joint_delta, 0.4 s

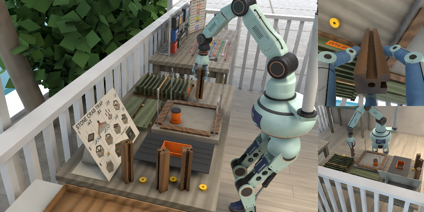R joints 49 35 101 9 41 -119, 321 -388 189, 0 0 -100, 44 90 0, 40, tips 0 -28 146, 25 16 146, -22 12 146. Torso joints 287. Base. Camera 692 1460 951, -5 -88 -47, -100 4 3

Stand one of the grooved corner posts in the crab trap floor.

R498498501498501503486t500510496i488490495m509495496 B510514484
